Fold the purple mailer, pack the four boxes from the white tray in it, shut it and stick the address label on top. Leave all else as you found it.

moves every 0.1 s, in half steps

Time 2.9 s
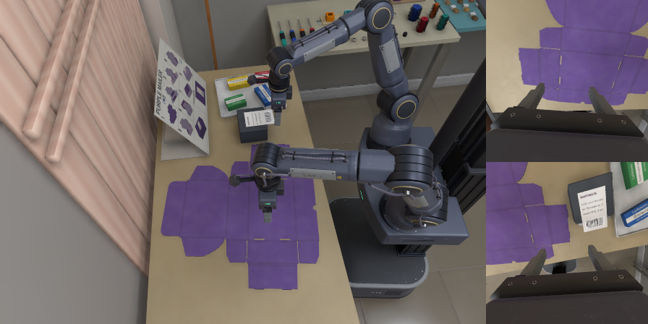C555 R516738461499600501504499600076e588663490 L505740370500600499503501600080e580665354

R421560469500500502460 L453572441498500502460
R430570473500498500460 L455572441498500500460
R436580475502498500460 L453576439498500500460
R442584477502500500467 L453576441498500502463
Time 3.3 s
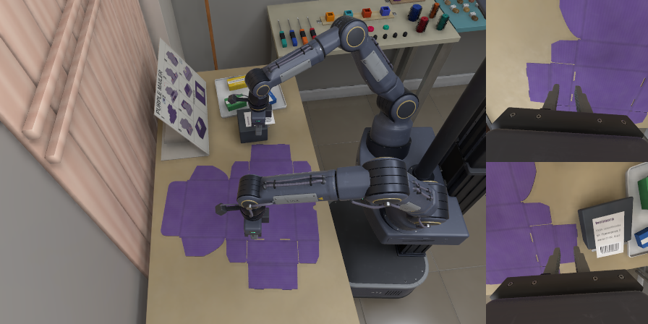C555 R500753455499600502503498600018e570673483 L495756357501600498503502600023e569673352

R446584479 L455572443
R446586481500500500500 L453574441
R448582481502498500500 L455572443498500500500
R454580483 L461570449
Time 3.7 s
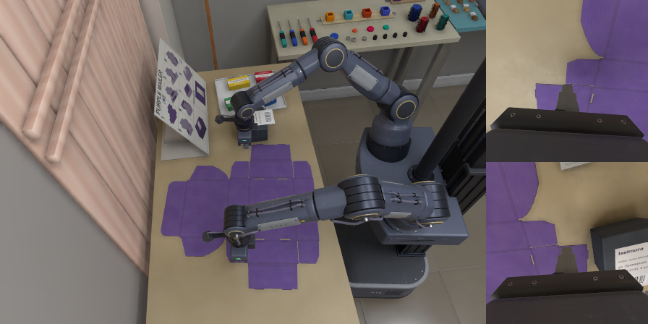C555 R489769451500600503503497600000e557687476 L486770346500600497503503600000e559686349

R472564490 L475558468
R492544498 L492542490
R502520500 L502518502
hold
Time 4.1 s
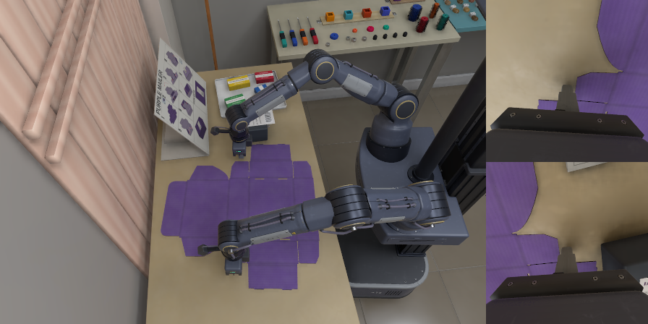C555 R484782449500600504503496600000e552694474 L481782341500600497503503600000e554693347

hold
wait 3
R504496502
L504496502
hold
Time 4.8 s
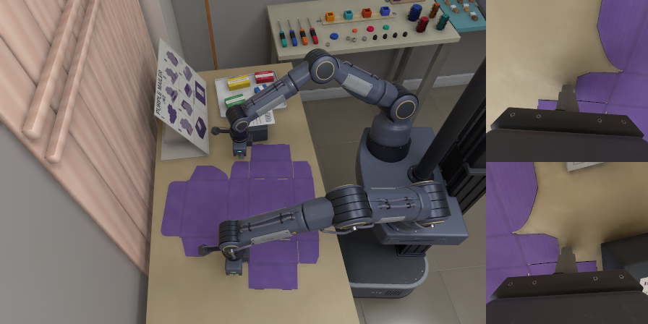C555 R484781449500600504503496600000e553693474 L482782341500600497503503600000e554692347

hold
L502498502
hold
Re494510510
Re492516522
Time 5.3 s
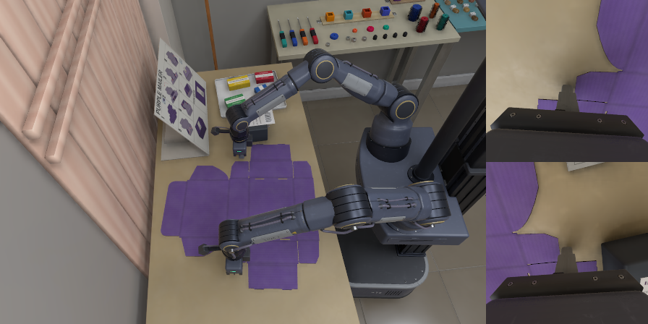C555 R484781449500600504502496600000e552694475 L482781341500600497503503600000e554692347

Re490518526
Re490520526
Re490520526
hold
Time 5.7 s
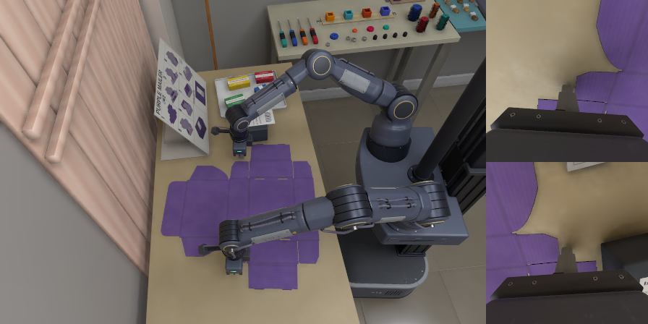C555 R484781449500600504503496600000e551697481 L482781341500600497503503600000e554692347

hold
hold
hold
R502506500 L502508504
R502514498 L502516506
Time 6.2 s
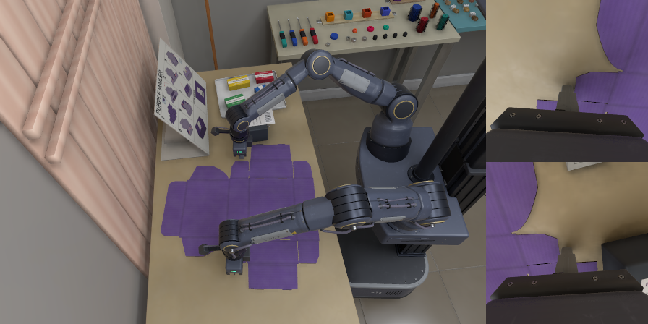C555 R484783449500600504503496600000e551698481 L482783342500600497503503600000e554692347

R502516496 L502514508
R502510494 L502506508
R502502490 L502502512
R502502486 L502502516
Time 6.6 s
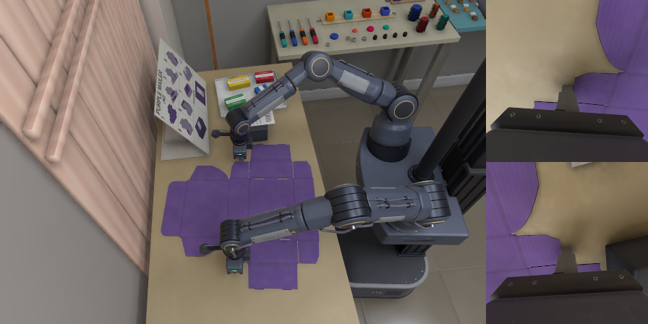C555 R484784448500600504503496600000e550699480 L482784342500600496502504600000e554693348

R502500490 L500500514
R502496494 L500496512
R502486494 L500488510
R502476494 L502476512
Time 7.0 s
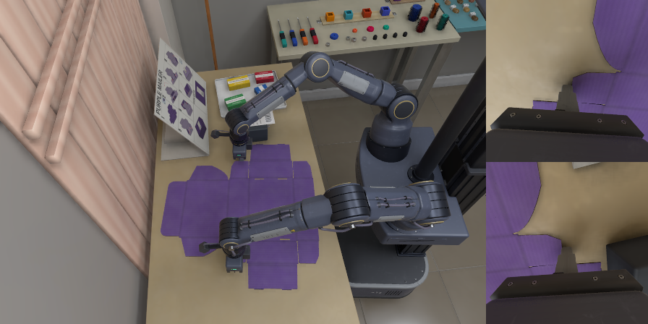C555 R484783447500600504503496600000e550698479 L482783343500600496502504600000e554693349

R504468490 L502466514
R504466486 L502464516
R502464482 L502464518
R502468484 L500468518
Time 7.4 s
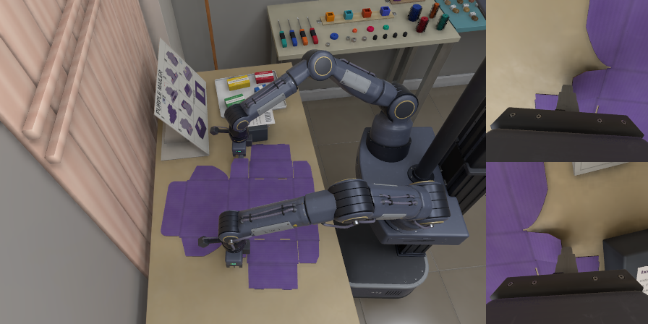C555 R484776446500600505503495600000e551696478 L482776345500600496502504600000e555689350

R502490502 L500492502
R504516520 L500516484
R502536522 L502536480
R502542512 L502542490
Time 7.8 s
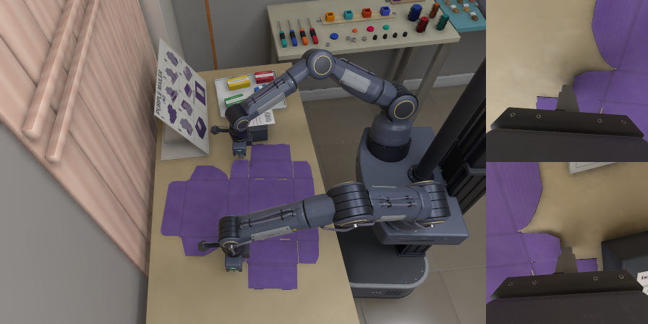C555 R484780448500600504503496600000e551696480 L482780342500600497503503600000e555691348

R502530496 L502528506
R502510488 L502508514
R502488486496500500500 L502486516504500502500
R504476486490500500500 L502476516508500500500
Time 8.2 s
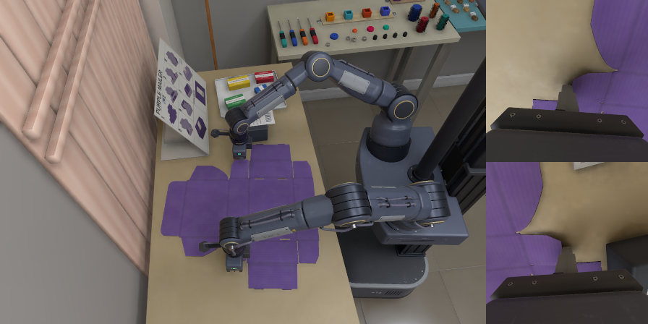C555 R484782447500600502503498600000e550698479 L482781344500600498502502600000e554692348

R504466480484500500500 L502468522514500500500
R502464474482500500500 L502464528518500500500
R501462464478500500500e502502520 L503462538522500500500
R501464456474500500500 L503466546526500500500
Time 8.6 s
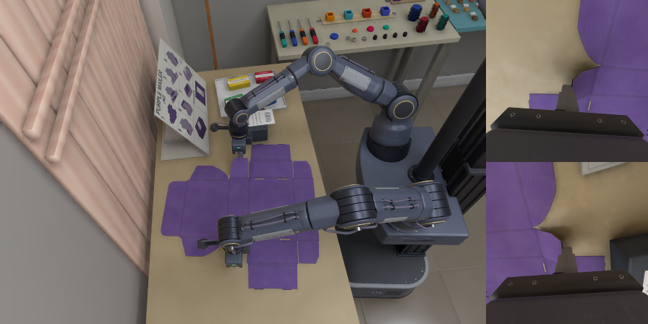C555 R484774443500599490503510599000e552696483 L482774348500600510502490599000e556690346

R501468446474500500500 L503470556526500500500
R501478438478500500500 L503478564522500500500
R501484434484500502500 L503482566516500500500
R501494428488500502500 L505492574512500500500
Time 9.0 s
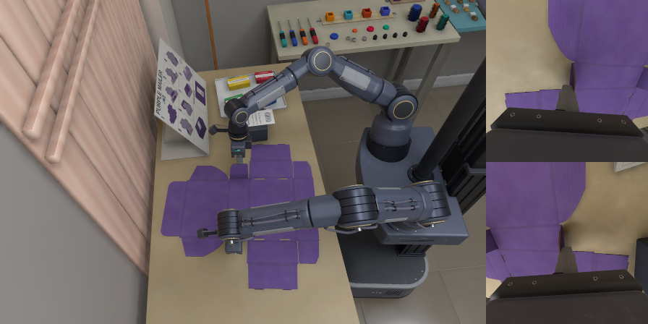C555 R484770429499597476502524597000e551697483 L482770361501597524502476597000e557689346

R501514424 L505514578
R499534430 L503534572
R501546444 L503546558
R501548464 L503548538
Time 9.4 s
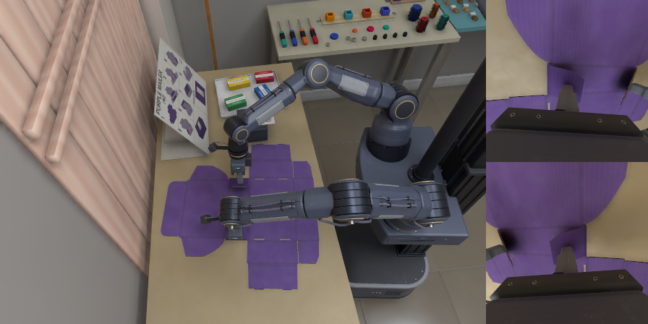C555 R483777416499597475503525597000e548702474 L482777375501597525502475597000e555690350

R502540480 L502540522
R502528494 L502528508
R502514500 L502514502
R502502504 L502504498
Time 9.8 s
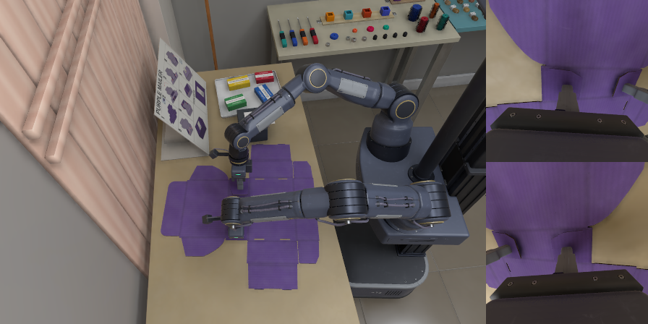C555 R483782414499597474503526597000e547705472 L482782377500597525502475597000e553692351

R502482512 L502482488
R502458526 L502458476
R503440546504500500500 L501442456494500500500
R505442562510500500500 L503444440490500500500
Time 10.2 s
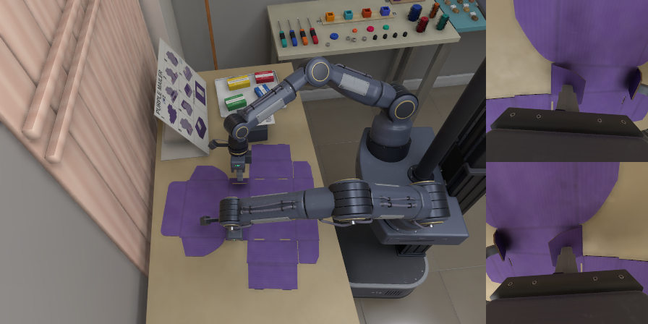C555 R483773421499597476503524597000e549700475 L482773370501597523502477597000e555689350

R509460582516500500500 L505458420486500500500
R522478594518500500500e521470542 L517476408484500500500
R551494575516500500500 L549494425484500500500
R583504553512500500500 L581504445486500500500
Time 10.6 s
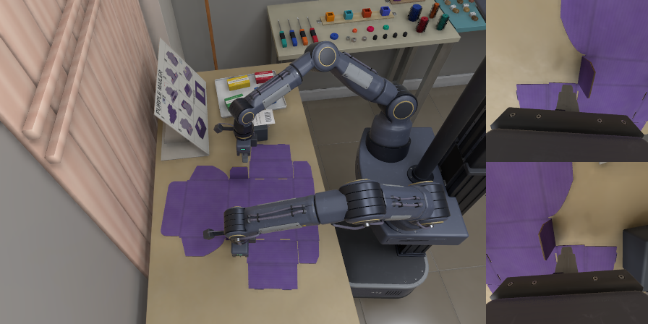C555 R491770437499599488503512599000e555692483 L489770353501599512502488599000e561685346

R603508532510500500500 L599508464488500502500
R606512526510500498500 L606512470490500500500
R606514522510500498500 L604514474490502500500
R606516522510500498500 L604514474490500500500
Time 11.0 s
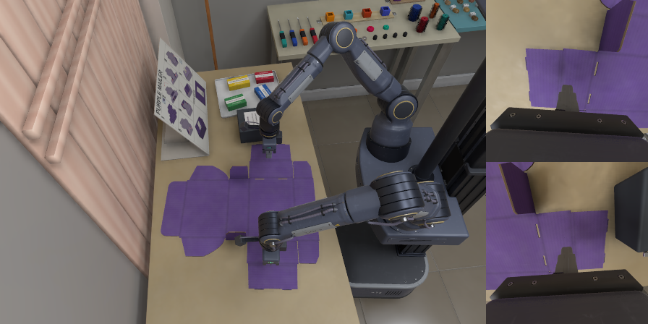C555 R513773443499600495503505600000e566679490 L511773347499600505503495600000e575672343

R606514520510500500500 L604512476492500500500
R604514520508500500500e544464513 L604512476492500498500
R602516520508500498500e540470513 L602516474490500498500
R590520521508500498500e530478506 L590518479492500500500
